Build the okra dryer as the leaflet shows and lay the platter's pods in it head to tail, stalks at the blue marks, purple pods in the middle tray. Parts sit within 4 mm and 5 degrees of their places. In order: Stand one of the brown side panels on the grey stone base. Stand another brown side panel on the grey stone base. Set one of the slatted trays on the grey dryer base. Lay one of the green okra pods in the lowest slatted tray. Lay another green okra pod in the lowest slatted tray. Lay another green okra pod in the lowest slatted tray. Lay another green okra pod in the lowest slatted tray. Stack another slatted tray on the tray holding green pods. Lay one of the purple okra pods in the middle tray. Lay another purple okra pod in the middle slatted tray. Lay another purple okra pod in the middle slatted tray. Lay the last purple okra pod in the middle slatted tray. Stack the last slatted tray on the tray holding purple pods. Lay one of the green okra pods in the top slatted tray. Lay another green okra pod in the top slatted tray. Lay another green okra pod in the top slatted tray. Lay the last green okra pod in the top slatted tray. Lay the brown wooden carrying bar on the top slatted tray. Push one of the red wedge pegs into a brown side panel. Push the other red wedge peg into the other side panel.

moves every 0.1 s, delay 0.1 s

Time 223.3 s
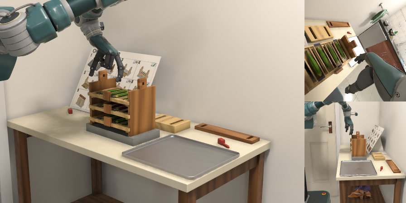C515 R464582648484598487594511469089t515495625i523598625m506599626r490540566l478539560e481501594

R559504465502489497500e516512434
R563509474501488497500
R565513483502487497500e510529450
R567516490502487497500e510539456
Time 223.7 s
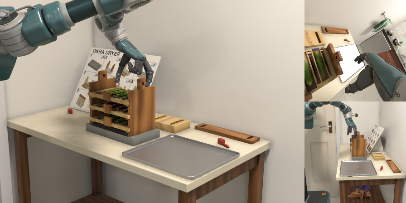C515 R490585636489599488599509486089t515495625i523598625m506599626r490540566l478539560e487509569

R568520495502487497500e507537467
R568523499502487497500e504528479
R566525504503487497500e503526487
R565526507503487497500e504525498
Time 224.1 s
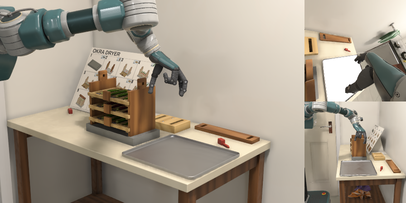C515 R515593635493599489600508503089t515495625i523598625m506599626r490540566l478539560e489519560

R564528508503487498500e504519506
R561528509503488498500
R551524509503490498500
R538517508503492498500
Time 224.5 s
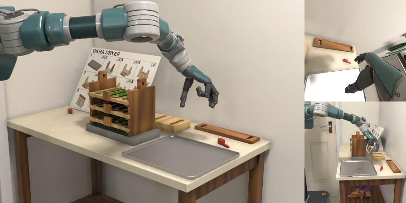C515 R543606638496600491597506523089t515495625i523598625m506599626r490540566l478539560e491528563

R520508505
R506502502
hold
hold
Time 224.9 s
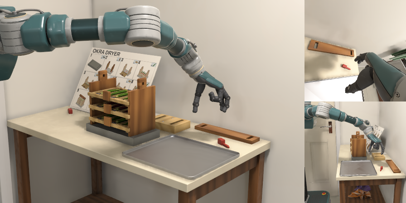C515 R549608639498600493596504526089t515495625i523598625m506599626r490540566l478539560e491530565

hold
hold
B500498505
B499491518
R498500500500499500500 B499482537
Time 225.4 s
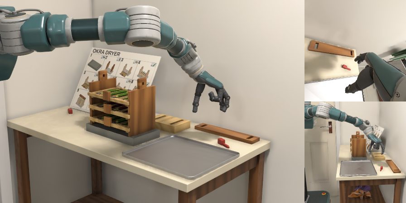C515 R549608640498600493596504527089t515495625i523598625m506599626r490540566l478539560e491530566

R499500500 B499474553
B499471562
B499471562
B499475553
